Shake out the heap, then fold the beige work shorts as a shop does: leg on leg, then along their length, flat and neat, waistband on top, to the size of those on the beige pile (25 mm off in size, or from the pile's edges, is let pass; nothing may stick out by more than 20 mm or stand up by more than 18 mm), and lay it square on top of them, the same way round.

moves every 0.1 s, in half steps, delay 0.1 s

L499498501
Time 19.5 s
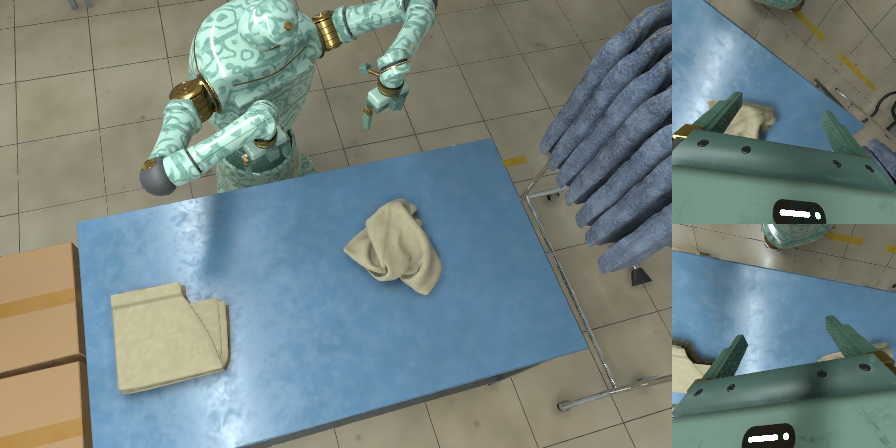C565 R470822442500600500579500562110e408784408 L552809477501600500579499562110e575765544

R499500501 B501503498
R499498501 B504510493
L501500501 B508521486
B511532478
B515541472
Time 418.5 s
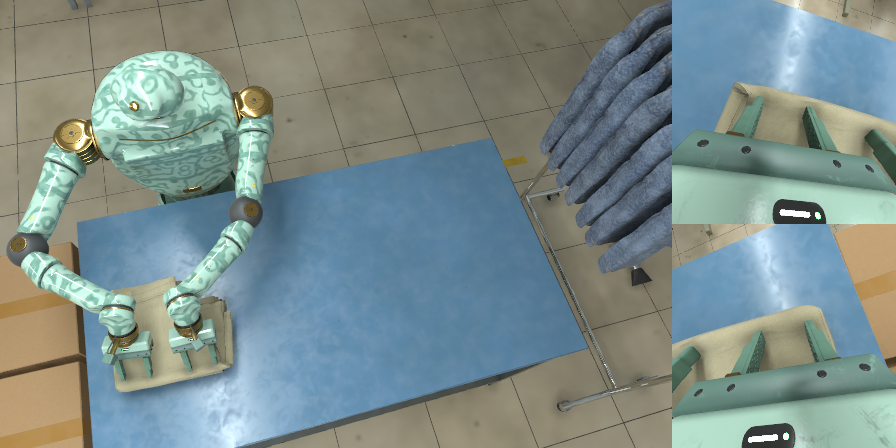C565 R392860301509581442401500485056e325816371 L432860308516581444404500473056e457822403

R498474500 L502474500500504500500
R498460500 L500462502500504500500
R500470502 L500470502
R500488502 L500488502
hold
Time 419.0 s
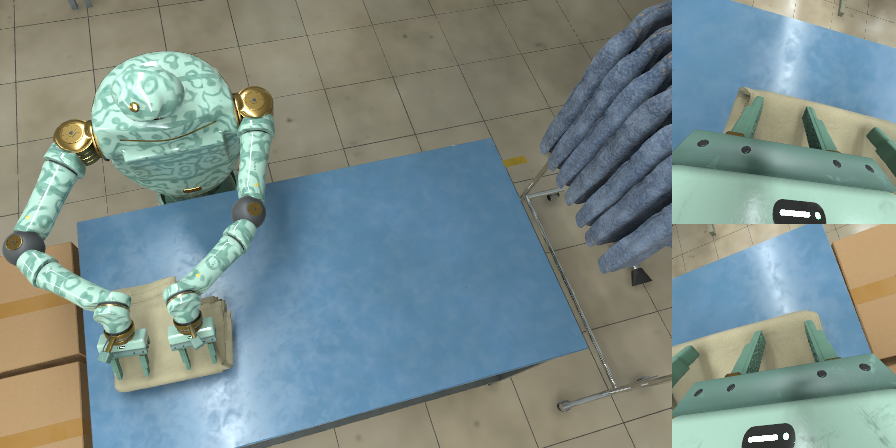C565 R391854301510581442401500484056e323813371 L432854308514581443403500476056e459819402

hold
R497496482500494500500 L507498483500504500510
R494498466500490500500 L514500467498506500500
R494516468 L510514473498504500500
R497532482 L503532492
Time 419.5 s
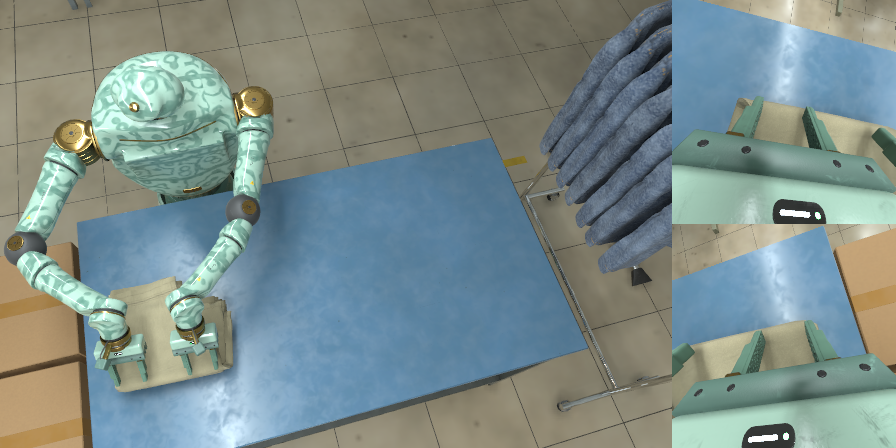C565 R390854296512581443402501479056e324813371 L434855304513581443402500478056e456817402

R500534494 L500534500
R500528500 L500530502
R498518502 L498518502
hold
R498500500500500502503 L502494500
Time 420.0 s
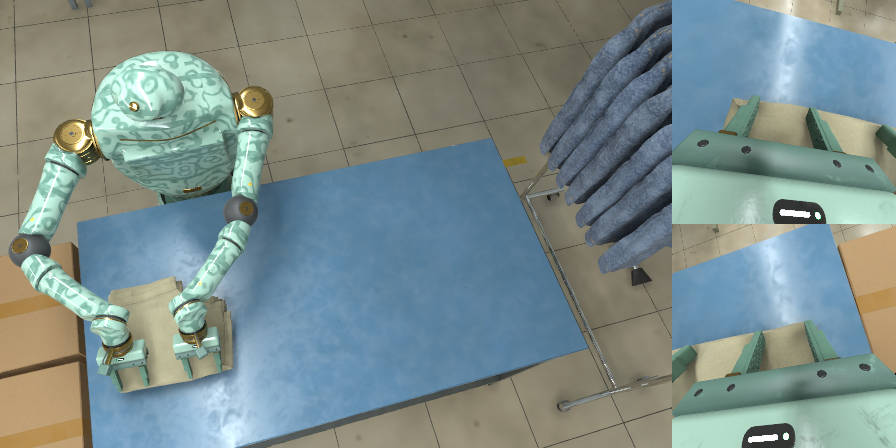C565 R390860295513581442402501479056e325817371 L434861304513580442402500479066e454819403

R500486500500500502503 L502482500502500500490
R508474499 L508466501502500500490
R520466501500500500497 L516458505500502500490
R532474506 L529470508498500500490
R539492507 L533494508500500500496
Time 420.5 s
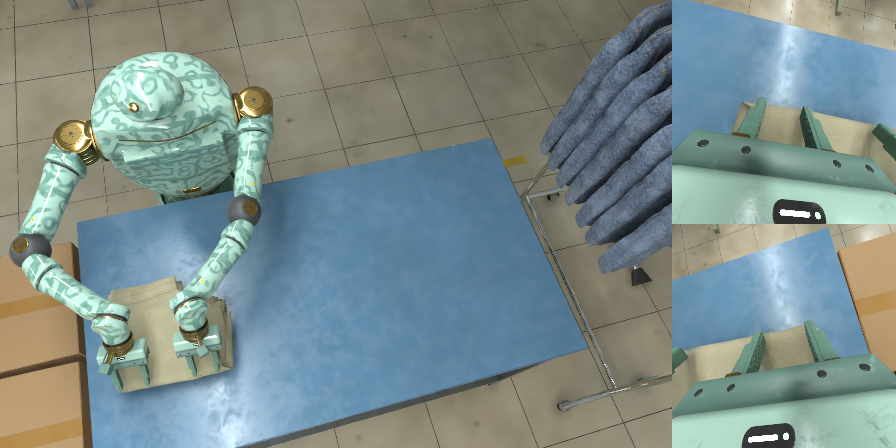C565 R393855295512581442402500479056e327815370 L437855304513581442402500479046e457817402

R530512506e522498496 L522518504
R518524505 L510530503
R508528503 L502532504
R502526504500500498503 L498526502
R500518502500500498503 L500516500
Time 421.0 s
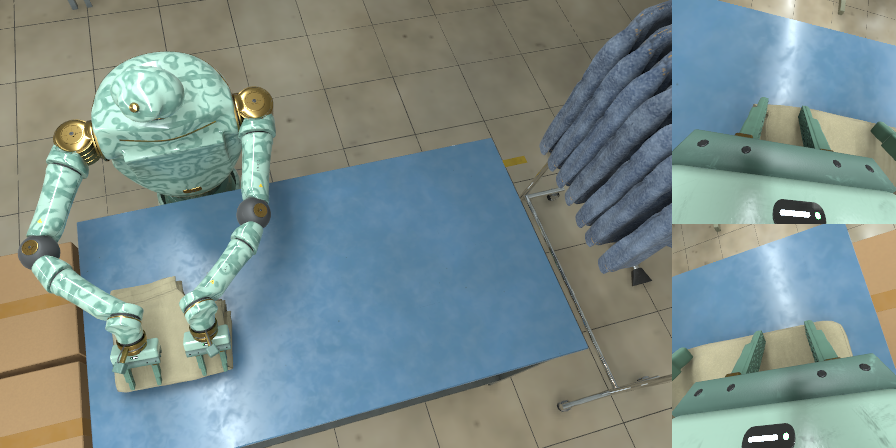C565 R399860296512581442402500479056e332815369 L441860305513581443402500479044e463821403

hold
R500496500502500502497 L500492502
R500482500 L502476502
R508470501500500500500 L510458501
R521466507 L519446507
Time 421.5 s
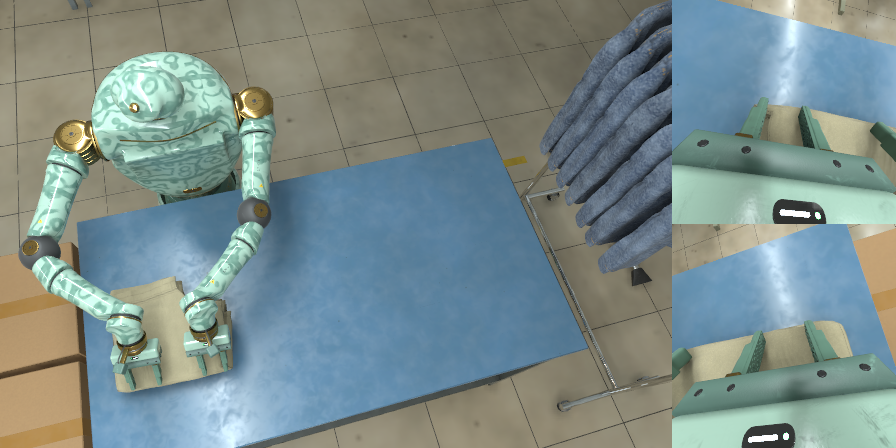C565 R399858296512581443402500479055e332815369 L441859305513581443402500479044e463822403

R535476510 L527450516e544486503
R543492509 L530464526
R535512508500500500503 L526476528
R521524507 L516484527
R508528505 L505492518
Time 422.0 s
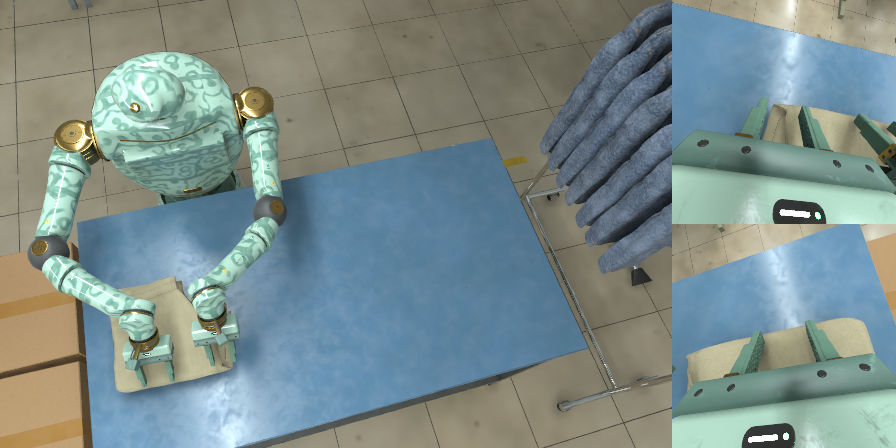C565 R407857298512581443402500479058e339814368 L448849310513581443402500479044e473820404

R502526502
R500518500500500500497
hold
R500490500 L500498502
R496472500
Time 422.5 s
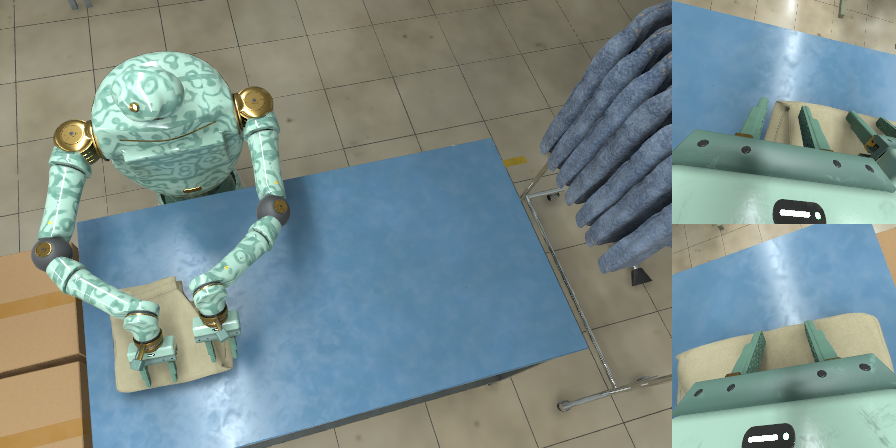C565 R408861298512581442402500479056e340816368 L448848312513581443402500479044e476820404

R476446506
R457434511
R465452509
R486480503500500500503
hold
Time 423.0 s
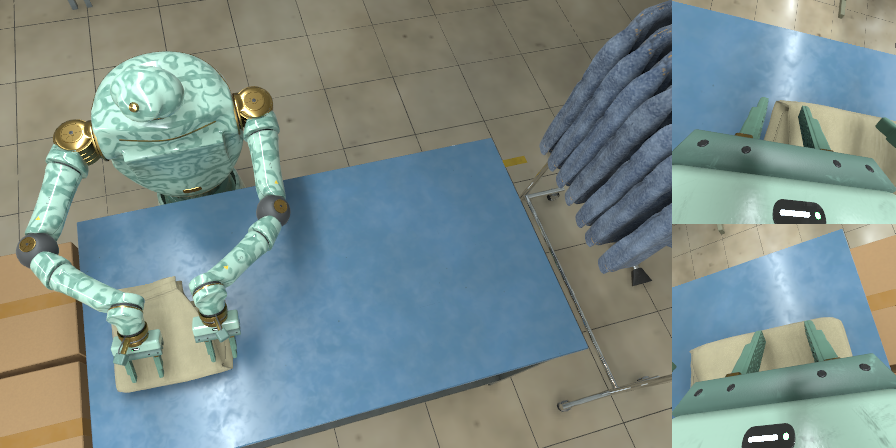C565 R402849299512581442402500479057e333811369 L448848312513581443402501479044e476820404

hold
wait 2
R500500502
hold
hold
R500496502
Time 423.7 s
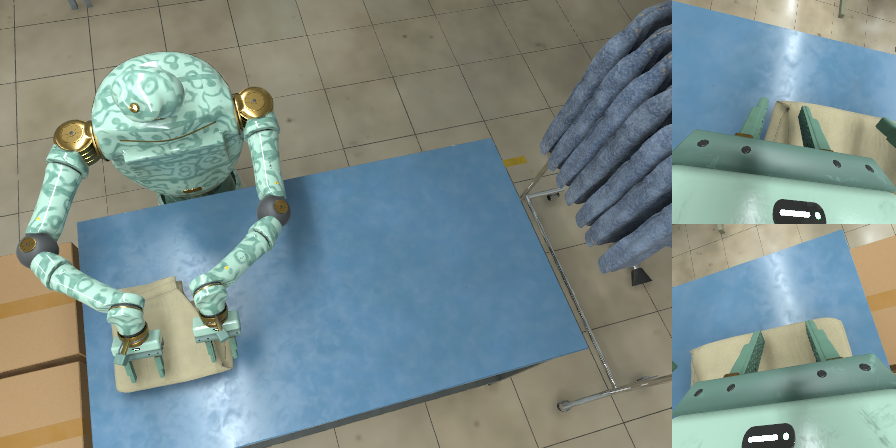C565 R402850299512581442402500479058e333811369 L448848312513581443402500479044e476821404

R500486502e500492504 L500488502498500500500e496494504
R500470502e503486510 L500470502e489480509
R498454504498500500500e507478514 L498454504e481462511
R498444504e509472515 L498446504e477452512
R500444502e511468515 L498446502e477450512
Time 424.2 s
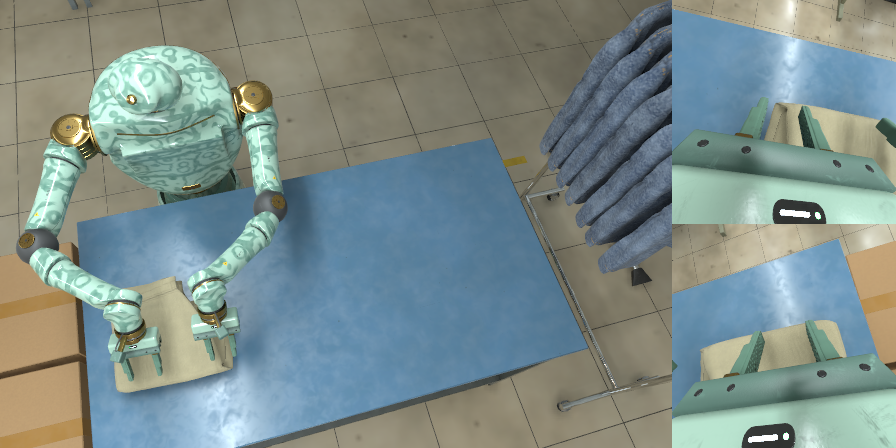C565 R402842299512580442402500479058e334808370 L448841312513581442402500479044e474816406

R500454502e511468515 L500454502e479452512
R500460500e509468515 L500460502e481454511
R500460500e509468515 L500460502e481454511
R500462502e511468513 L498462502e479456512
R500462502e511468515 L500462500e477454512
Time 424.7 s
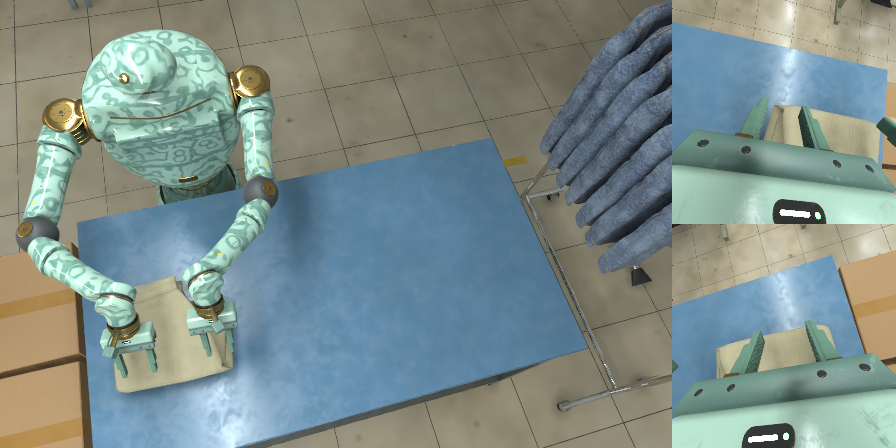C565 R402830299512581442402500479058e337799374 L448829312513581442402500479044e468803409

R500460500e513470515 L500464500e477452512
R502462500e515472515 L500464500e475452512
R500470500e515474515 L500472502e473454512
R500486500500500500500e513486513 L498486500e475468510
Re506500506 L500496500500500500500e486488503
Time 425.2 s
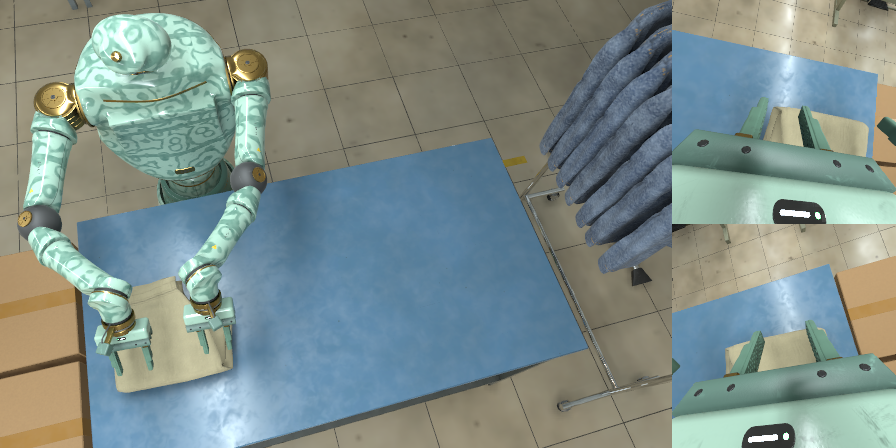C565 R402822299512581442402500479058e341791378 L448820312513581442402500479044e461791412

hold
hold
hold
L500496504500500500500
L503498508498498504503
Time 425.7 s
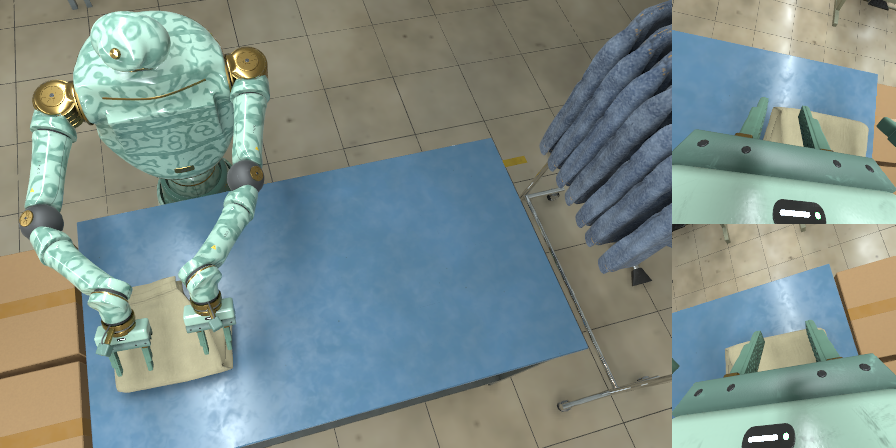C565 R402822299512581442402500479058e342791379 L448821311513581442402500479044e460789412

L507500516497496508500
L510502523495496512500
L512502529493494517500
L512502533493492519504
L515504535493492521500
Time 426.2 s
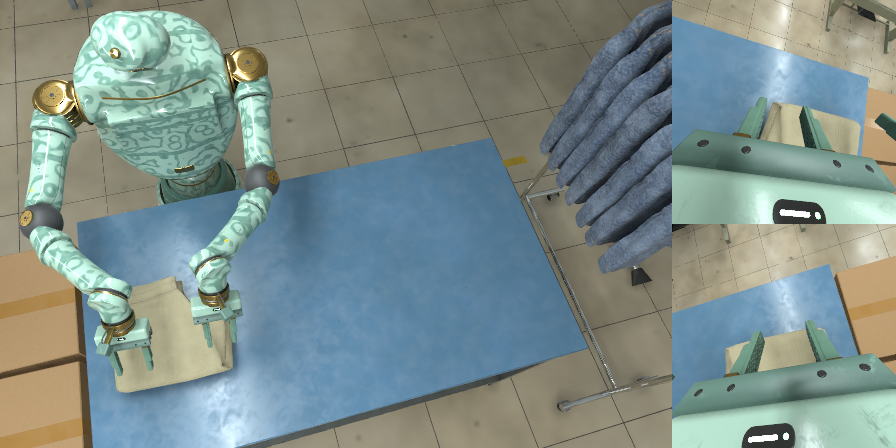C565 R402822299512581442402500479058e342791379 L450821317507579439404489475051e469798415

L513508537492492523503
L513510539492492525500
L513510541492492525504
L513512543492490525500
L511514543490490527504
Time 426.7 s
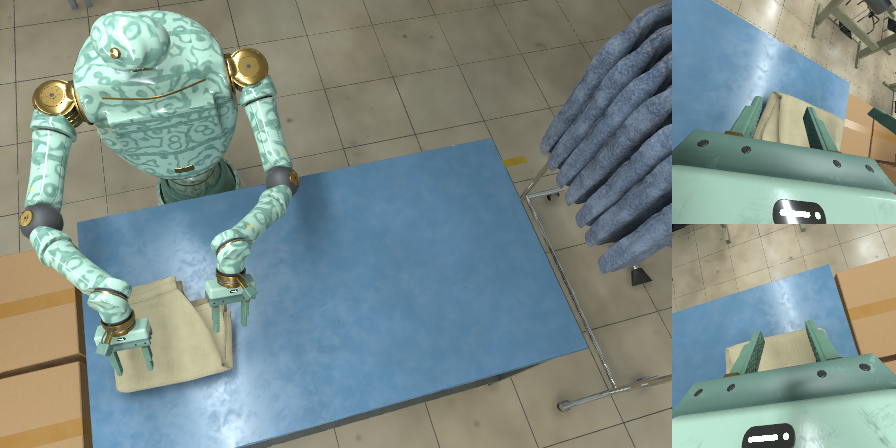C565 R402822299512581442402500479058e342791379 L453824327495574433410467470058e481812423

L509516543490490529500
L507518544490490529503
L507520542490490529500
L505524542488490529504
L505526542488488529500
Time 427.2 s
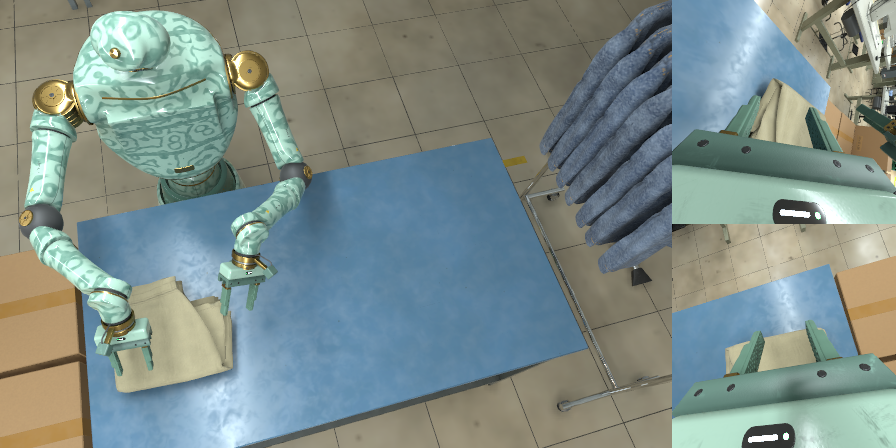C565 R402822299512581442402500479058e342791379 L455829338483565426425442467069e490827436

L505530544488488529504
L503532542488490529500e501552570
L503532540490490529504e495550571
L503534540490490529500
L503536538490490527503
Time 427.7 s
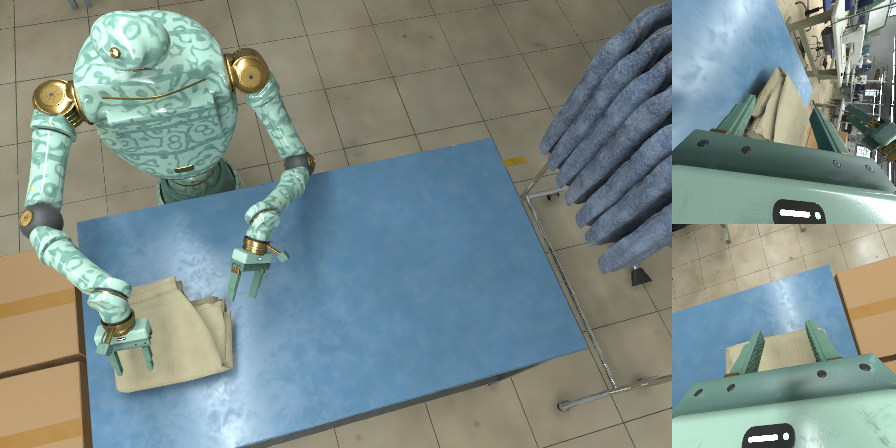C565 R402822299512581442402500479058e342791379 L456837349475551418447421468077e492840454

L501536536490490527500
L498534534490490527504
L498534532490490525500
L498534532490492523500
L498534530490492523500
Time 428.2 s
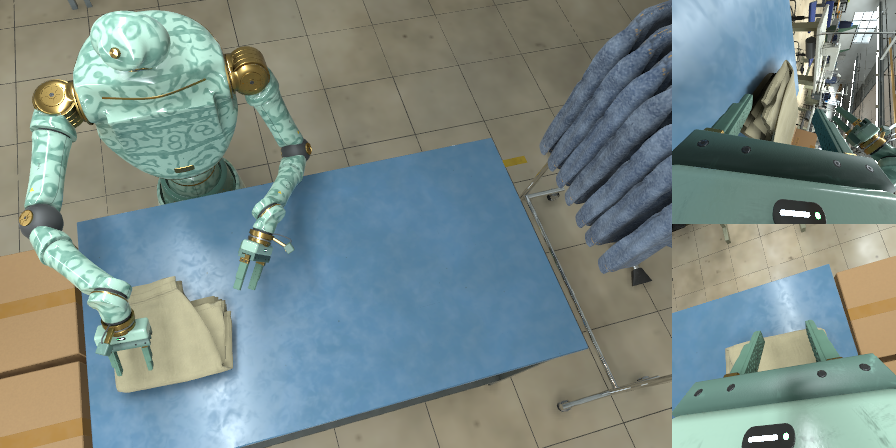C565 R402822299512581442402500479058e342791379 L456847358472536411471409472084e488850472

L498534526491492521504
L498532524493492519500
L498530522493494517500
L497528518493494515500
L499520514497496510500
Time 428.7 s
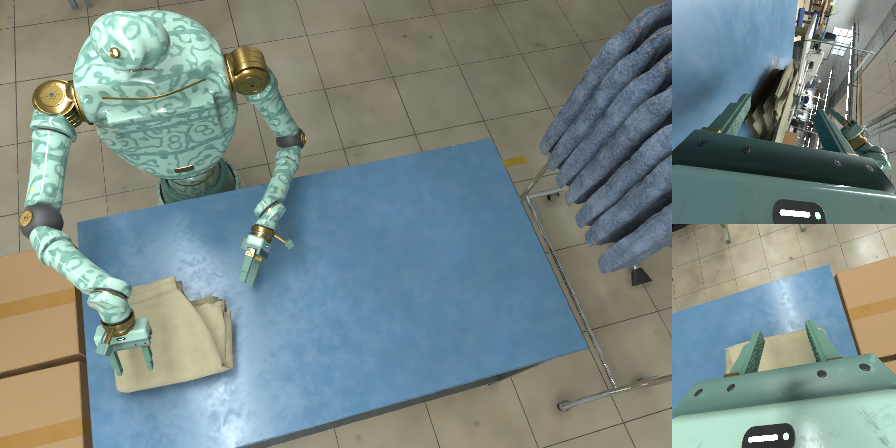C565 R402822299512581442402500479058e342791379 L455855365472525407490403477088e484853485

L499508508498498506500
L498502502500500502503e492504503
L498500500500500500500
hold
hold
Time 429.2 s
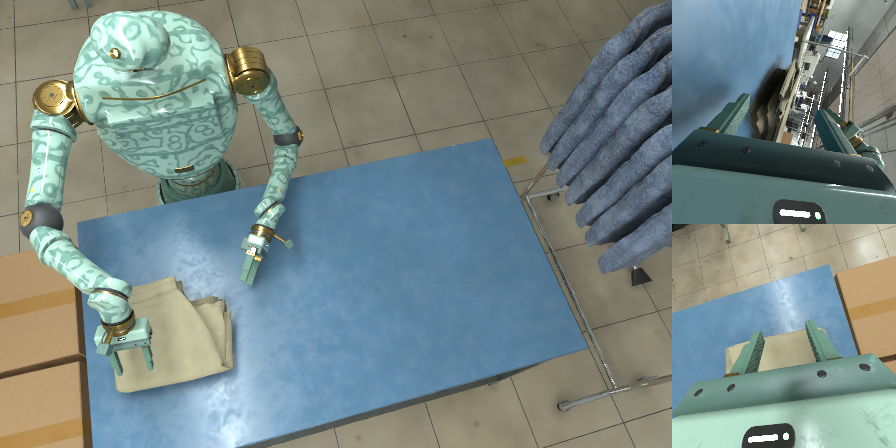C565 R402822299512581442402500479058e342791379 L455857366472522407494403478091e481855489

hold
R486512505502498500489
R471526508502498500474
R459538511504498500500
R457546513504498502482
R457552515504496502500
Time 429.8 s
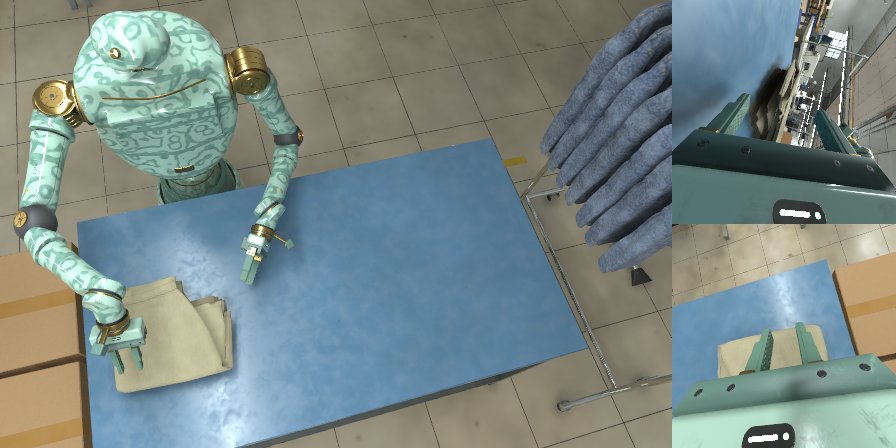C565 R397827300513582444402500478032e336794379 L455857366472522407494403478091e481855489

R455558515504496502485
R455560515504496500500
R459562515504496500500
R465560513
R471558512
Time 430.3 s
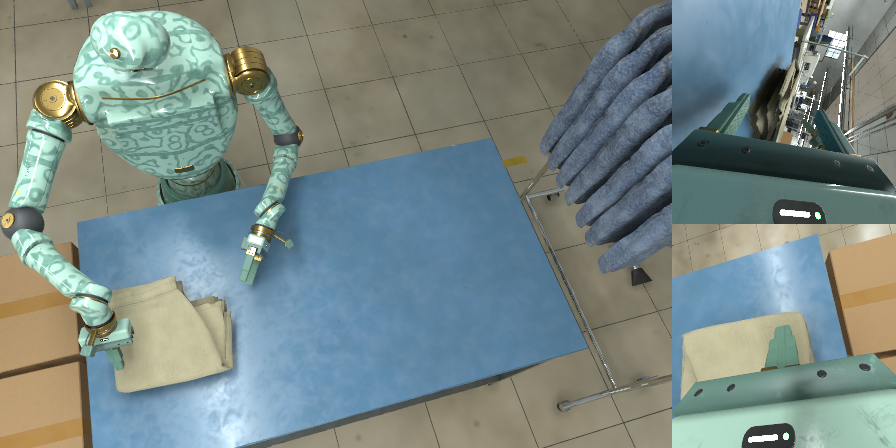C565 R385842304514583447403500475000e324802383 L455857366472522407494403478091e481855489

R477550510
R482544507
R490542505
R496542502
R500536502
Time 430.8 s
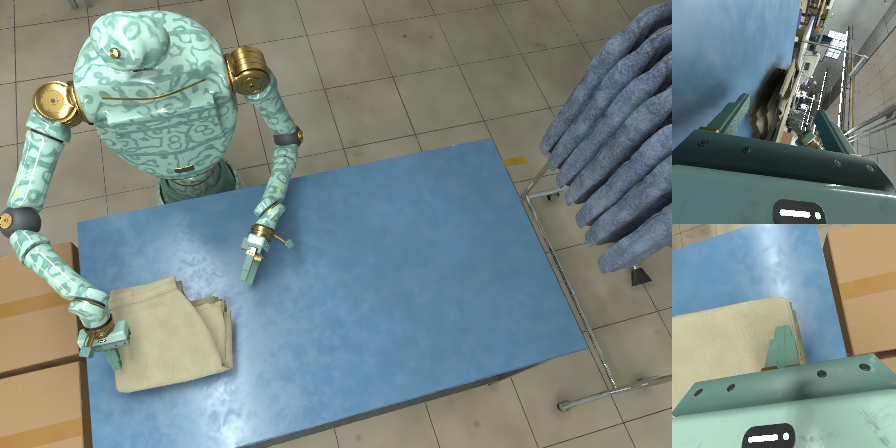C565 R380856306514584447403500475000e320808386 L455857366472522407494403478091e481855488

R500524502
R500508502
R500494502
R499474508
R495458518
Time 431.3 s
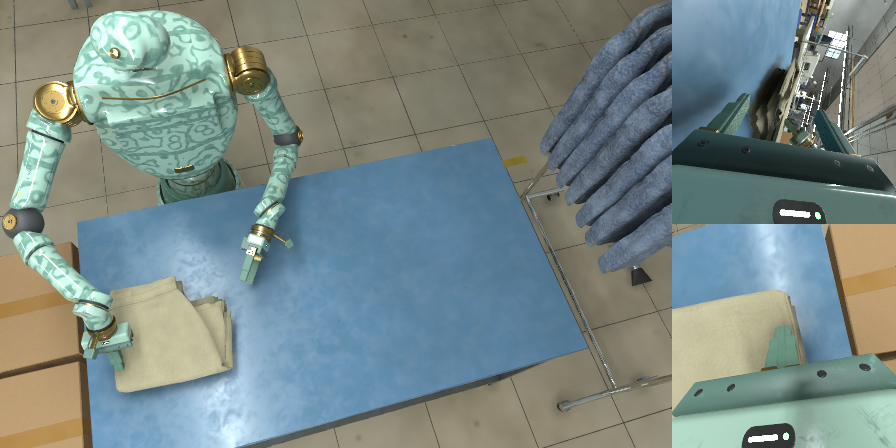C565 R380860306514584447403500475000e320810387 L455857366472522407494403478091e481855489

R492464535
R493486547
R495514540
R496534526
R497536512
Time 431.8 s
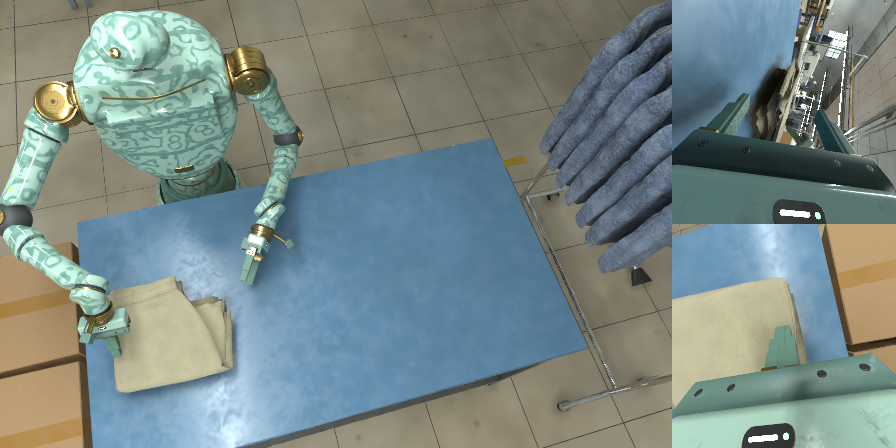C565 R378855314514583447403500475000e313809389 L455857366472522407494403478091e481855488

R498524504
hold
R500494502
R497474508
R493458517
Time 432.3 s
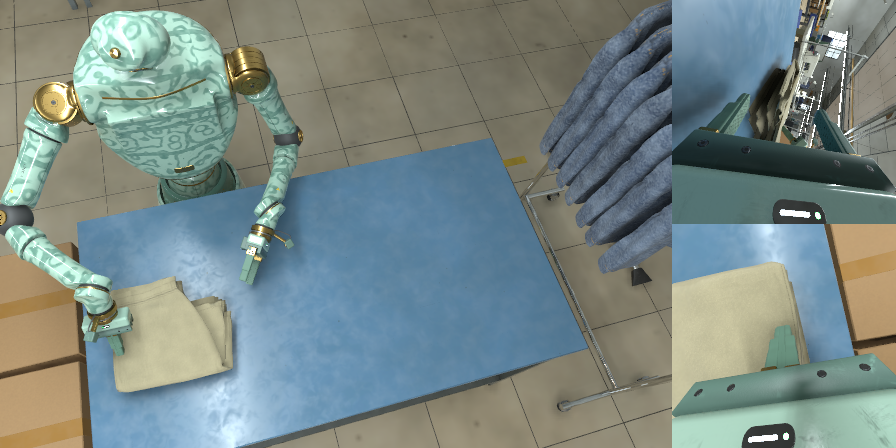C565 R378860316514584447403500475000e313811390 L455857366472522407494403478091e481855489

R490466533
R489486545
R489516541
R492534525
R497536512
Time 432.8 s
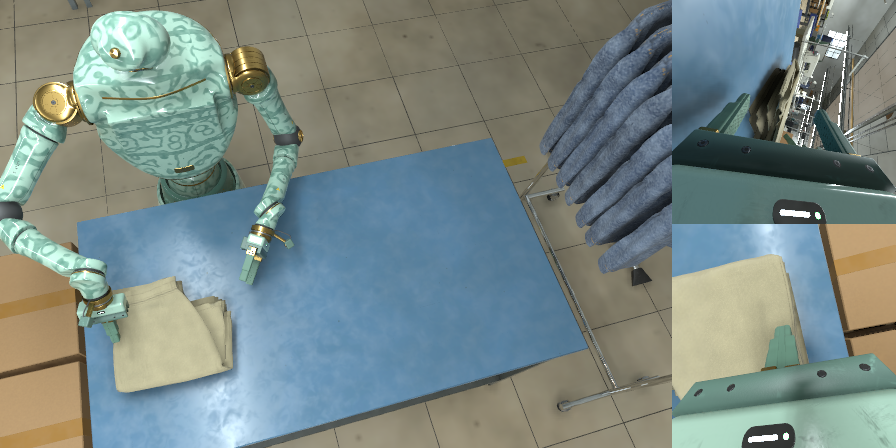C565 R375856324514583447403500475000e306809392 L455857366472522407494403479091e481855488

R500524504
R500508502
R500494502
R497474508
R495458516
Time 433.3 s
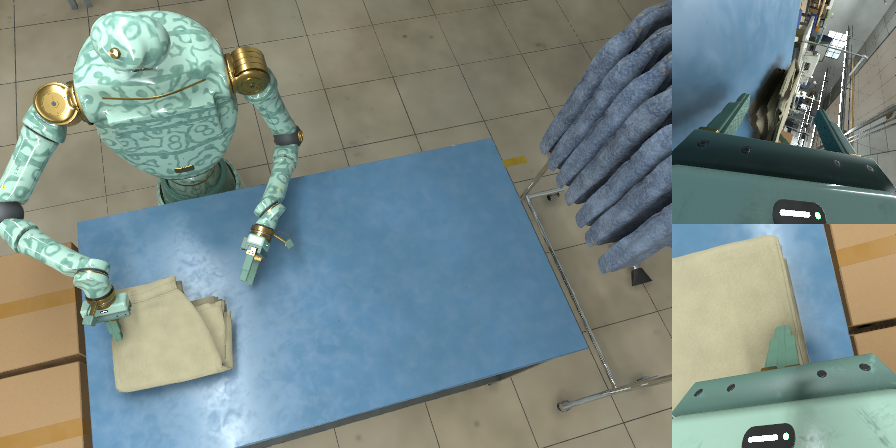C565 R375860326514584447403500475000e305811393 L455857366472522407494403478091e481855489

R488464533
R485486545
R487516539
R492536525
R497536512
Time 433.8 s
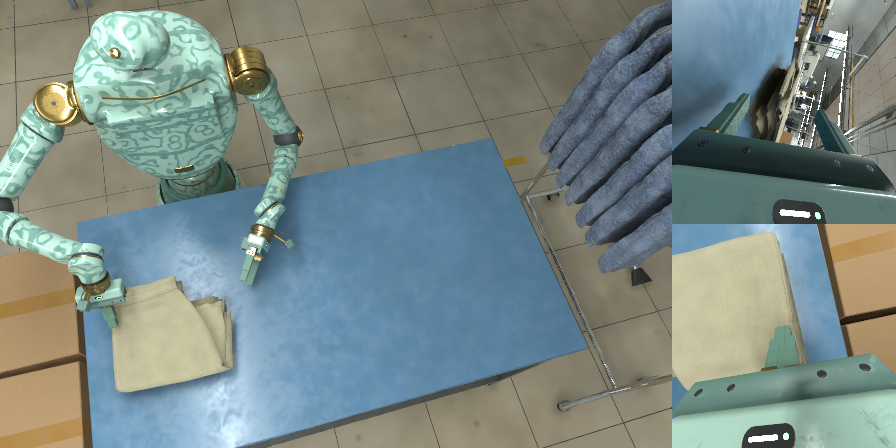C565 R372856334514583447403500475000e300809396 L455857366472522407494403479091e481855488

R498524504
R500508502
R500494502
R499472508
R495458516
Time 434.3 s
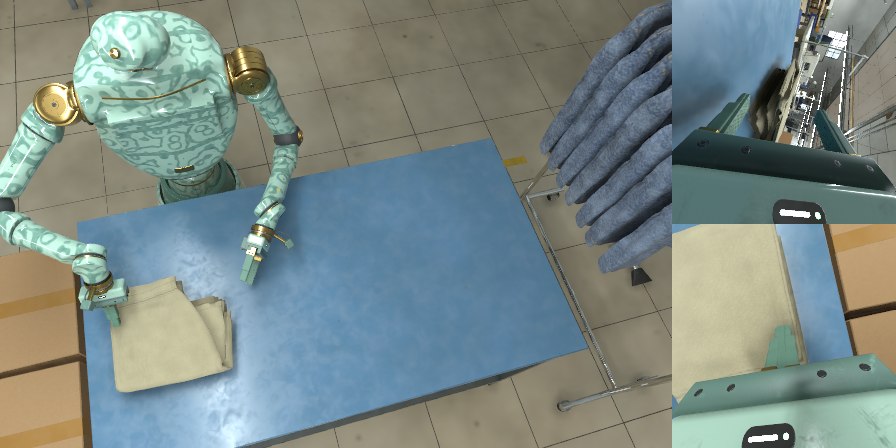C565 R372860335514584447403500475000e299811397 L455857366472522407494403478091e481855489

R488466533
R485486543
R487514539
R494534525
R497538512
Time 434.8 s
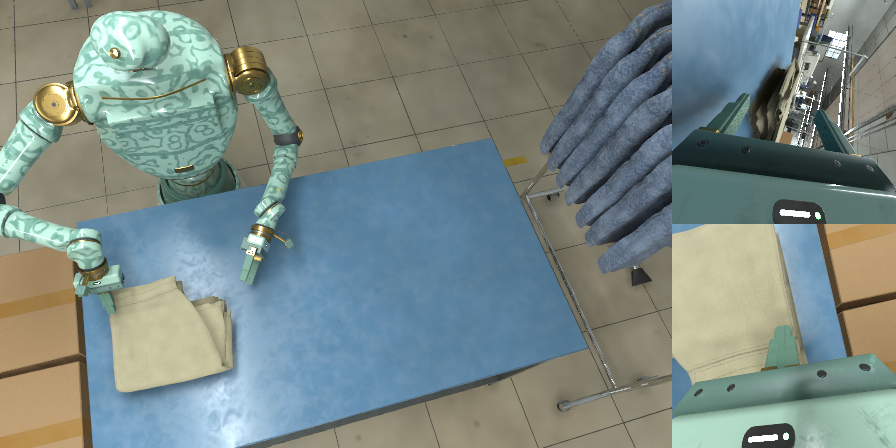C565 R369856343514583447403500475000e294808400 L455857366472522407494403479091e481855488

R500530506
hold
R500496500
R498476502502500500500
R494452504
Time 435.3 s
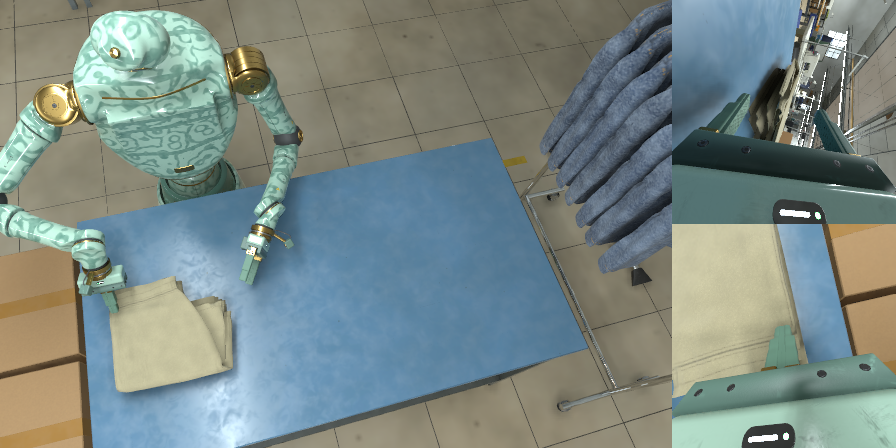C565 R369861345514583447403500475000e294810401 L455857366472522407494403478091e481855488

R489432511
R485420515
R481416519
R481422521
R487450515
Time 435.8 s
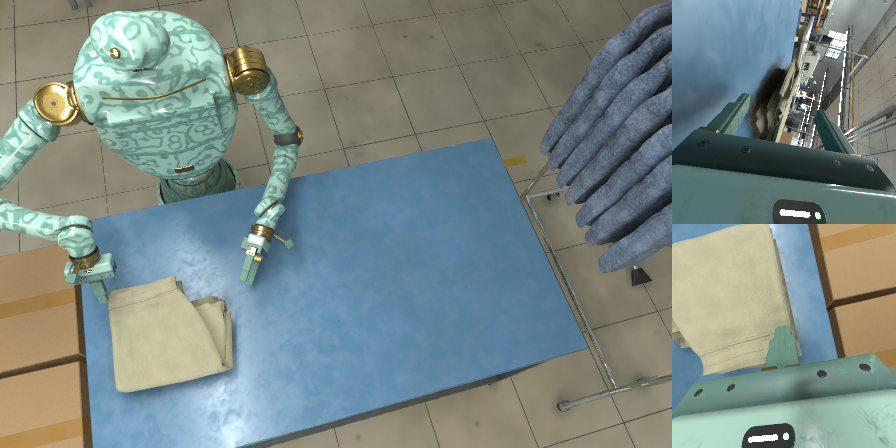C565 R366844348514584447403500475000e289802401 L455857366472522407494403478091e481855489

hold
hold
hold
R515500489498500500510
R530500476496502500522
